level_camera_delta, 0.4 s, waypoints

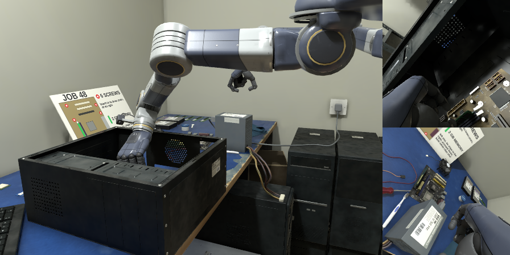R 218 157 1260, 26 95 17, -86 14 49, 26, tips 16 18 107, 17 75 107, 6 44 74, -10 40 66, -22 39 60. L -168 346 799, 13 99 -10, 45 3 89, 6, tips 15 -32 124, 16 -62 125, 6 -43 72, -10 -41 65, -22 -40 58. Base. Camera 411, 0 24 97, 100 2 0

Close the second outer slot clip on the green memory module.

R500500500500500500501t500500500i500500500m500500499r500500500l500500500 L449503517512498515501t500500500i499500500m500499501r500500501l500500502 B500500500
